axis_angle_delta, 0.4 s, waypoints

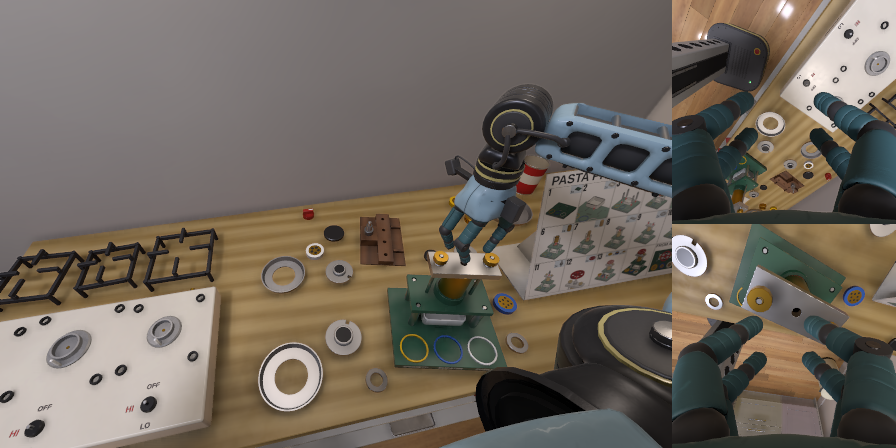R 302 -400 277, -8 1 -100, -6 -100 0, 34, tips 19 -25 131, 19 25 131, -19 25 131, -19 -25 131. L 303 240 424, 0 0 -100, 94 33 0, 49, tips 19 33 131, 19 -33 131, -19 -33 131, -19 33 131. Base. Head -29 46. Camera 123 -39 668, 61 -33 -72, -48 -88 0

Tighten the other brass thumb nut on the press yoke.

right position: -1.1 -3.3 0.2; rotation: -0.01 0.00 1.00 35.6; gripper: 3.3; thumb: 0.0 0.0 0.0; index: 0.0 0.0 0.0; middle: 0.0 0.0 0.0; ring: 0.0 0.1 0.0
left position: 0.0 0.0 0.0; gripper: 5.0; thumb: 0.0 0.0 0.0; index: 0.0 0.0 0.0; middle: 0.0 0.0 0.0; ring: 0.0 0.0 0.0
base: 0.0 0.0 0.0
head: 0.1 0.0
